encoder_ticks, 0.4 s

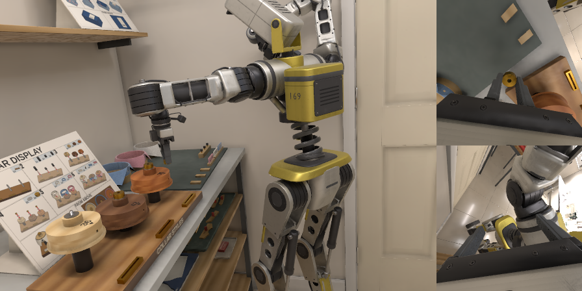R joints 162 20 -139 117 -4 108 144, 176 -161 393, -73 -24 -64, -69 19 70, 110. L joints 65 93 -75 127 85 -81 113, 301 377 119, 1 0 -100, -98 19 -1, 28. Torso joints 455. Base. Camera -804 872 467, 81 -53 -26, -57 -82 -11
3896,2276,463,3384,2004,3277,3687,110,2792,3112,1194,3495,3016,1126,3339,28,455,0,0,2048

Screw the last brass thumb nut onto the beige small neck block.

3898,2276,464,3384,2004,3278,3688,110,2880,3304,1205,3481,3127,1065,3280,0,454,0,0,2048
